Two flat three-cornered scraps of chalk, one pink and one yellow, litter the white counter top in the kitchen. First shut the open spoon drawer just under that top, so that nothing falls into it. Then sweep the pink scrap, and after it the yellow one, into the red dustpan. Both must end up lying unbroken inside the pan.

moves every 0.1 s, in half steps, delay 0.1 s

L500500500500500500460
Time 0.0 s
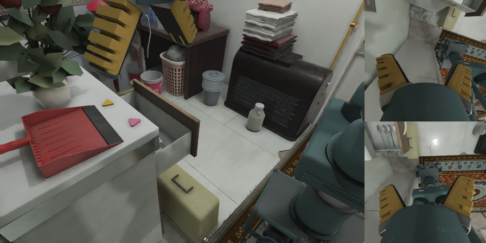C540 R550528436500600500564500577087e633485424 L492529314500600500564500577087e576483306

L503506508498500502460
L505518523496500503460
L512532546493500505500
L518548569491500509500
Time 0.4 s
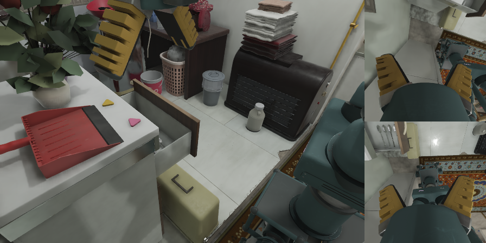C540 R550528436500600500564500577087e633485424 L493531317498600498564503577086e577483306

L520558581487498510460
L521564589486498512460
L523566594486500512460
L523566592486500512460
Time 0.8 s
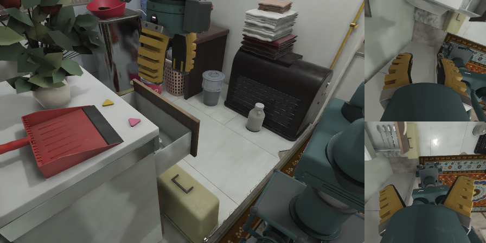C540 R550528436500600500564500577087e633485424 L497543334491599489562514577045e579482307

L525566592484498512465
L523566592486498512500
L523566594486500512500
L523566592487500510500
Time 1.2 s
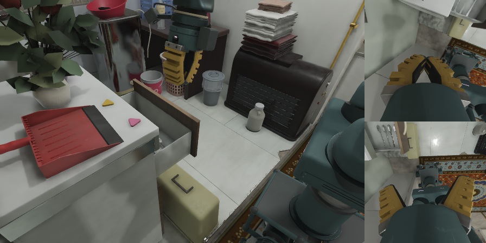C540 R550528436500600500564500577087e633485424 L502557353482596479560528575000e574483312

L523566592487498510500
L523568592484498512500
L523564590484498512500
L525566592486500512500
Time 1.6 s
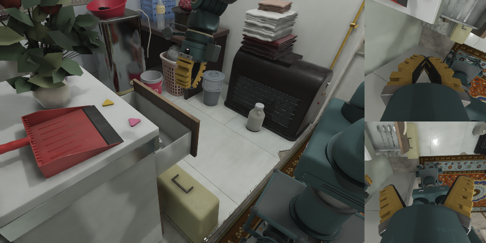C540 R550528436500600500564500577087e633485424 L507570371475591468557540572000e563486323

L523566592486500512500
L523566592486500512500
L523566592486498512500
L525568592484498512500
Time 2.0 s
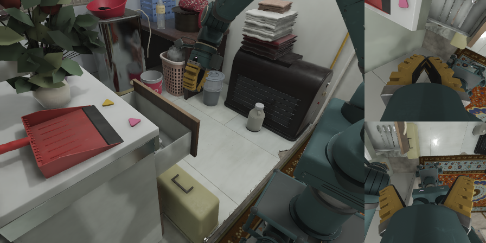C540 R550528436500600500564500577087e633485424 L511584390468585459552552567000e554494342

L523566590485498510500
L521564589487500510500e487570605
L523566590486500512500
L522568585486500512500
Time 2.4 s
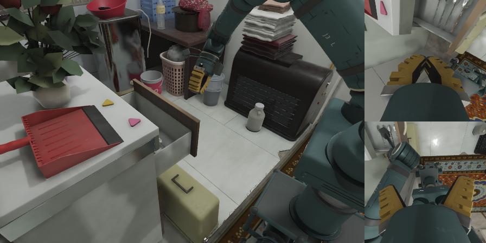C540 R550528436500600500564500577087e633485424 L516597409462578450547563562000e550507365

L520574581484500512500
L517580573484500512500
L511582558484500512500
L509588543484500512500
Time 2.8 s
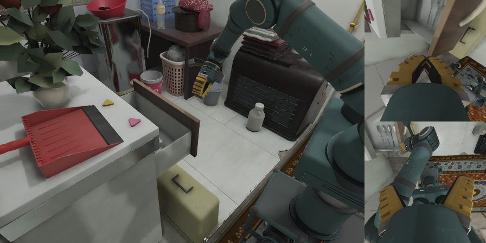C540 R550528436500600500564500577087e633485424 L520613425456568441541573554000e553525386

L503594527484500512500
L497594510487500510500e509598541
L489586493489500511500
L480576479491502509500
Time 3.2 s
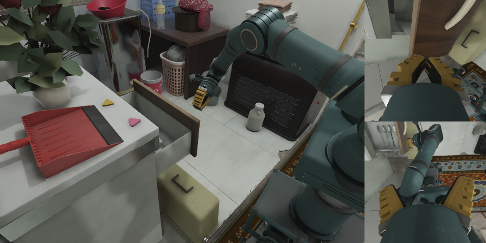C540 R550528436500600500564500577087e633485424 L520632430452558434535582546000e557545399

L470552470493502505500
L458524463
L449506453
L442500446
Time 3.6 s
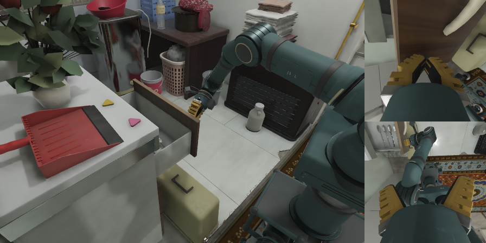C540 R550528436500600500564500577087e633485424 L513641423449553432532585542000e555555400

L432500435
L426500430e457484458
L428500432e457490458
L432500435e461492459
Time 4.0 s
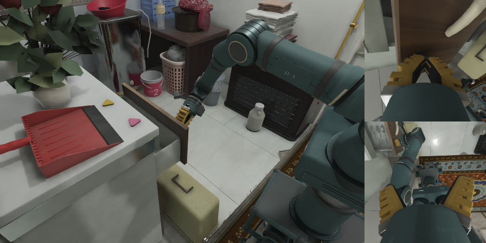C540 R550528436500600500564500577087e633485424 L500641411449553433532585542000e548551393

L437500440
L444500447
L451498454
L457500458
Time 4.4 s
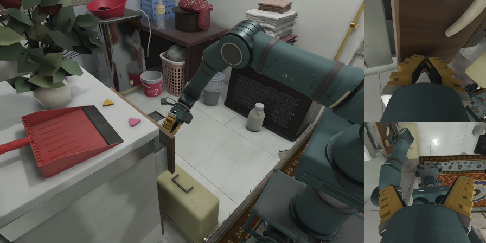C540 R550528436500600500564500577087e633485424 L488641400449553433532585542000e541550386

L462500465
L466500467
L471500472
L477500477
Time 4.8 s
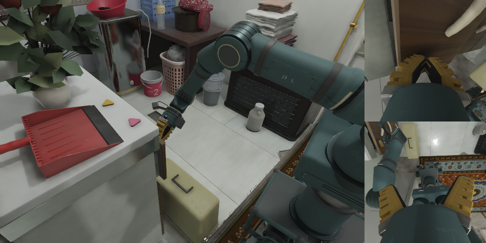C540 R550528436500600500564500577087e633485424 L481641393449553432532585542000e538550382

L482500482
L484500484
L486500486
L487500490
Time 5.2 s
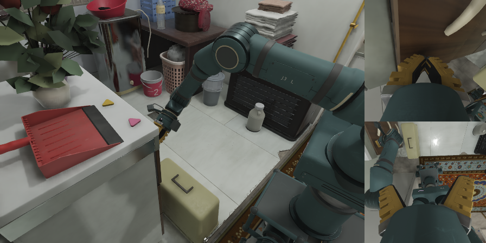C540 R550528436500600500564500577087e633485424 L477641389449553432532585542000e536550380

L491500493
hold
hold
hold
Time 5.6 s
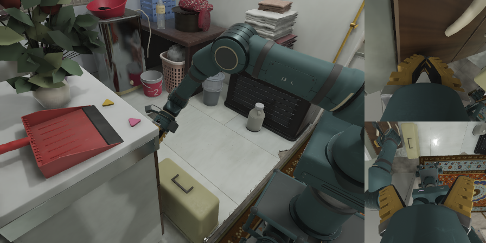C540 R550528436500600500564500577087e633485424 L476641388449553432532585542000e535550379

hold
L498500498
L497500496
L495500495
L493500495
L491500493
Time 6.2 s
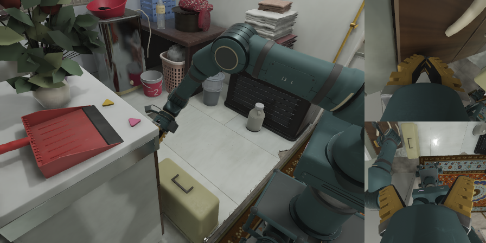C540 R550528436500600500564500577087e633485424 L476641388449553432532585542000e535550379

L500500500
hold
hold
hold
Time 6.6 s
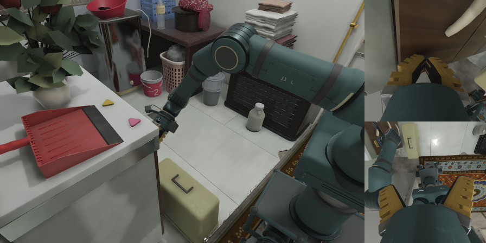C540 R550528436500600500564500577087e633485424 L476641388449553432532585542000e535550379

hold
hold
L500498502500500500540
L509492509500500500540
L522482521500498500540
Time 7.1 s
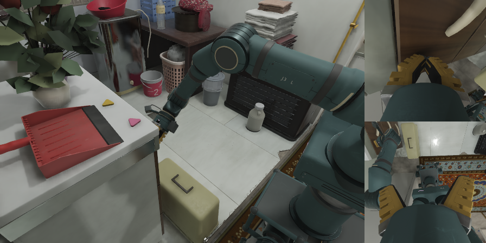C540 R550528436500600500564500577087e633485424 L476641388449553432532585542000e535550379

L536464533504496499540
L540444535509494495540
L527422526515488490519
L513410512520482484500
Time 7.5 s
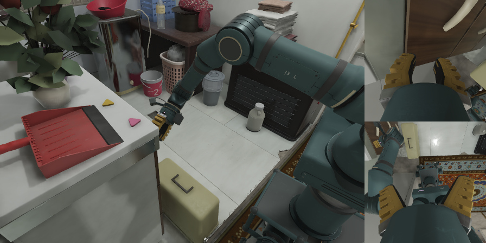C540 R550528436500600500564500577087e633485424 L482634393451556433532583545043e538543380

L502408502524480485500
L500404500526480485500
L500408498526480485500e497440441
L498406498526478485500e497446441
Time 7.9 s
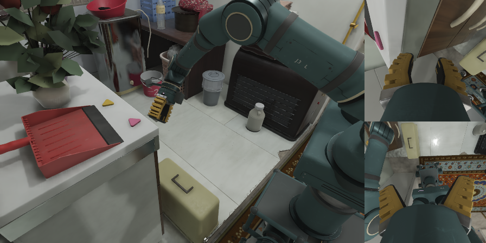C540 R550528436500600500564500577087e633485424 L483615395466571438533571562046e538528371

L496412498528478487500e501452444
L493416493528480489500
L486432482528480489500
L475446473527480491500
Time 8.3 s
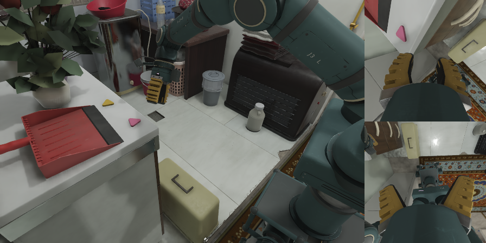C540 R550528436500600500564500577087e633485424 L483597394481584449529554579046e539518360

L465470461527480491500
L454482450529480494500
L447496441529480494500
L445504439527480495500
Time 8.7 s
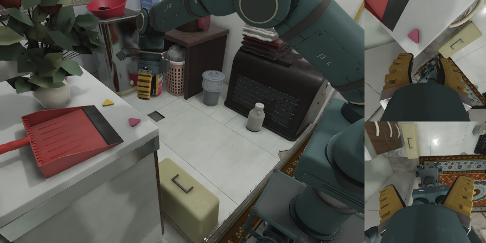C540 R550528436500600500564500577087e633485424 L476589387492593465519536591046e537514349

L454508450523484497500
L470506466516490498500
L484502482
hold
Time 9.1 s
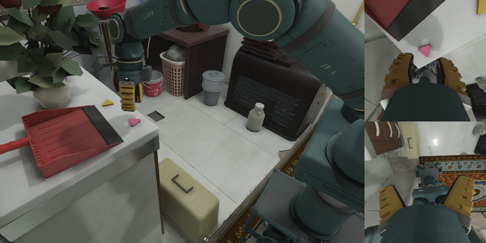C540 R550528436500600500564500577087e633485424 L467590377498598480509520598046e533516340

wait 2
L500500500
hold
L500510498
L501524494
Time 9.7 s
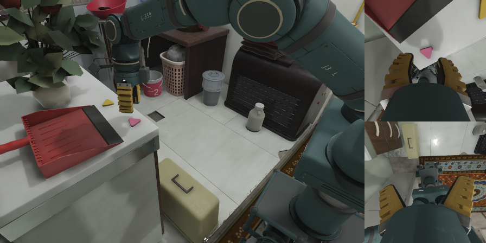C540 R550528436500600500564500577087e633485424 L466590376498598481509519598046e533516339

L501536492
L503540490
L503538492
L503530492
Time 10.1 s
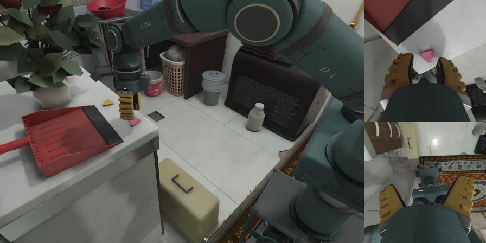C540 R550528436500600500564500577087e633485424 L467596374498598481509519598046e532518339

L500518496
hold
hold
hold
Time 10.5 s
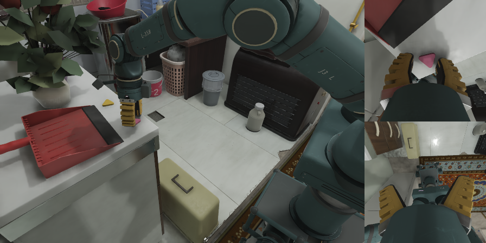C540 R550528436500600500564500577087e633485424 L467600373498598481509519598046e531519338

hold
L500504500
L500506500
L500508500
L498506500
L500506500
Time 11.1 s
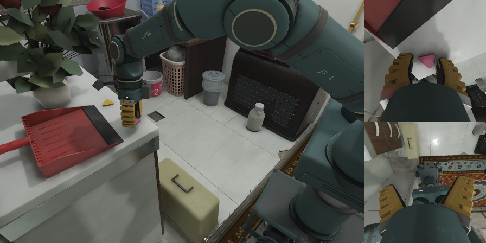C540 R550528436500600500564500577087e633485424 L467601373498598481509519598046e531519338

L500500500
hold
hold
hold
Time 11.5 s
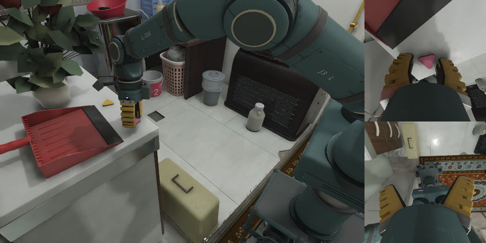C540 R550528436500600500564500577087e633485424 L467601373498598481509519598046e531519339

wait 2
L497500490500506500500
L496500481500512500500
L495500477500522500500
L494500483500530500500
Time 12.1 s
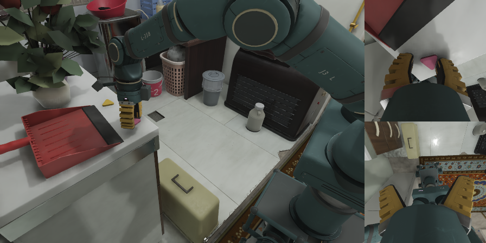C540 R550528436500600500564500577087e633485424 L466601372497598481513519597046e531519337

L492500485500536500500
L494500487500536500500
L493500489500532500500
L493500491502526500500
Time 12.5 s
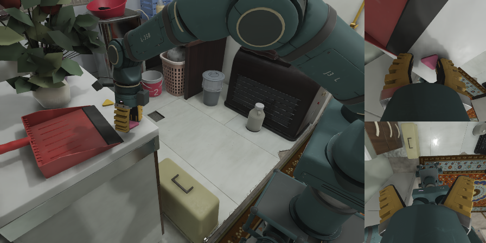C540 R550528436500600500564500577087e633485424 L465601368493598482535519592046e532518334

L494502497512516501500
L495506505524506501500
L497506510530502500500
L497508512528502500500
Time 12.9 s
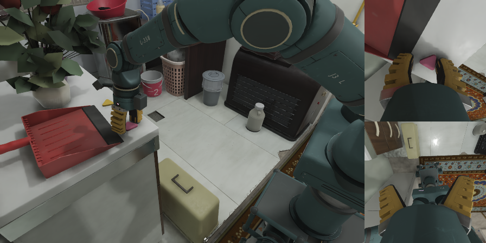C540 R550528436500600500564500577087e633485424 L464602368491599491546512588046e532517330

L497506508518500500500
L498502504508500501500
hold
hold
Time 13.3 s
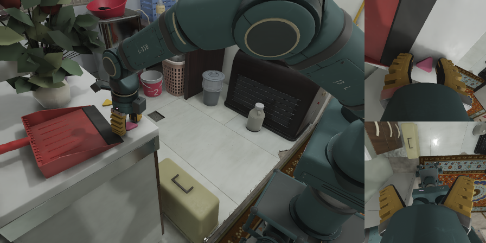C540 R550528436500600500564500577087e633485424 L464603369491599505547500588046e532517325

L498500498500490500480
L498500498500480500500
L498500498500484500500
hold
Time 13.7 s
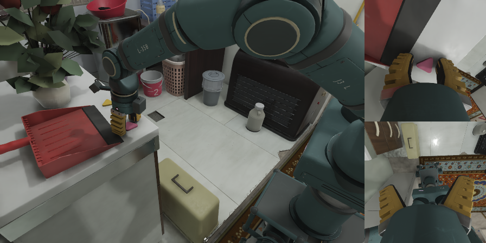C540 R550528436500600500564500577087e633485424 L463603369490599505541500591046e532517325

hold
hold
hold
L500502502500500500494
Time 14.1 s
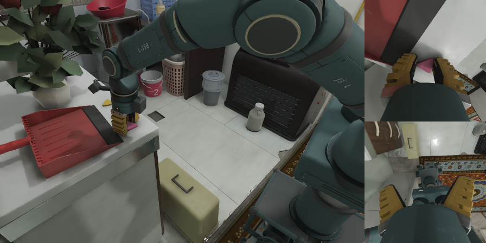C540 R550528436500600500564500577087e633485424 L463602369490599504539500592032e532517326

hold
L500504500
hold
L500502500498500500500
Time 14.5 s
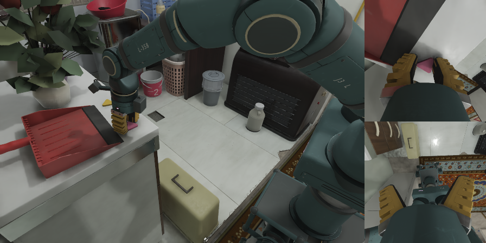C540 R550528436500600500564500577087e633485424 L463602369490599504539500592032e532517326

L500500500490498503506
L500496502483500508500
L498496504485508506500
L492498501492516503500
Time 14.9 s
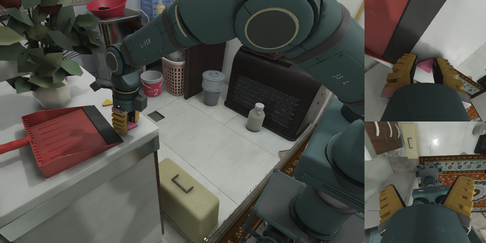C540 R550528436500600500564500577087e633485424 L463602369487599497539508592031e532516328

L486500498498526502500
L484500502500534502500
L483500504500536500500
L483500504500536500500
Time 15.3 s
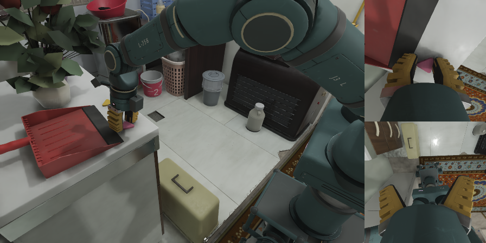C540 R550528436500600500564500577087e633485424 L461602370485599497556511582032e532517329

L482500502500536500500
L482500500500536500500
L479500493500524500500
L479500489500512500500
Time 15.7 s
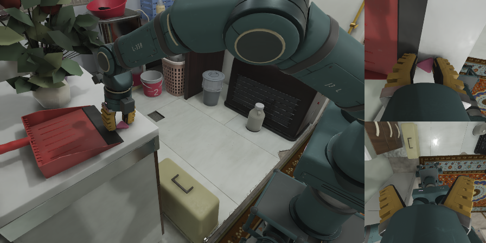C540 R550528436500600500564500577087e633485424 L457602370485599501575510566032e530521327

L485500490
hold
L500500500
hold
L500500500500502500532
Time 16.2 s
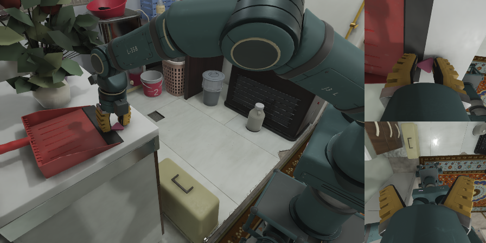C540 R550528436500600500564500577087e633485424 L454602368485599501576511564032e529523327

hold
hold
hold
hold
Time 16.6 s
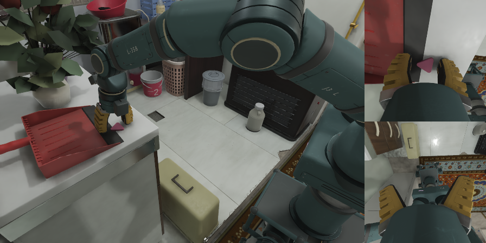C540 R550528436500600500564500577087e633485424 L454602368485599501577511563061e529523326

hold
L500500498500498502500
L499496496493498509500
L495492489486498516500e509482507
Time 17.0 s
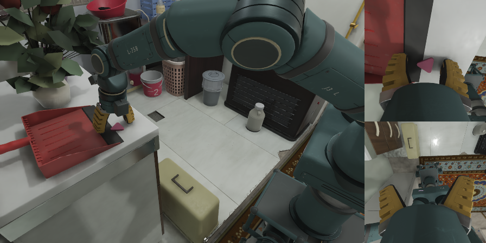C540 R550528436500600500564500577087e633485424 L454602368484599501576511564062e529522326

L490490485481498522500
L483490476479496524500
L471488472479496524500
L464490469481496520500
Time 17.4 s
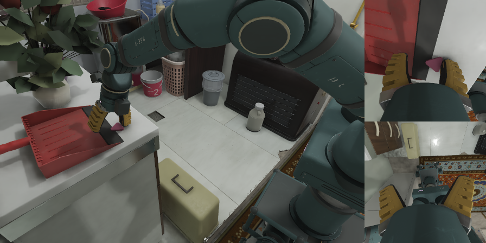C540 R550528436500600500564500577087e633485424 L452600364470595487572531562062e531518329

L458492465488498513500
L458494465
L460496467
L463496471
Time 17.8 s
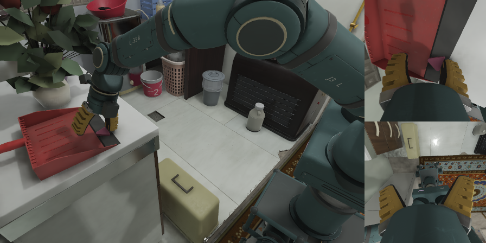C540 R550528436500600500564500577087e633485424 L444598358463591481569540561062e530520330

L467496474
L471500474
L473504476
L474506479
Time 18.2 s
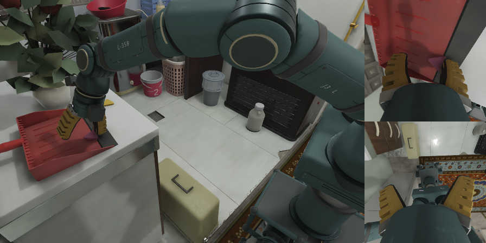C540 R550528436500600500564500577087e633485424 L437596352464591481569540561062e528524329

L481508488
hold
hold
hold
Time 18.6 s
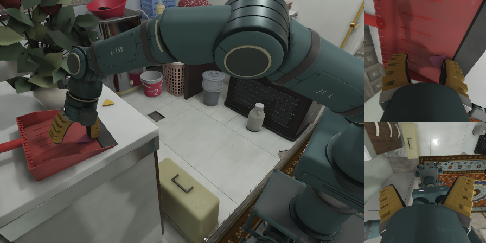C540 R550528436500600500564500577087e633485424 L434597350463591481569540561061e526527329

L507486507
L514472518
L518468549508496497500
L516478579517492492500
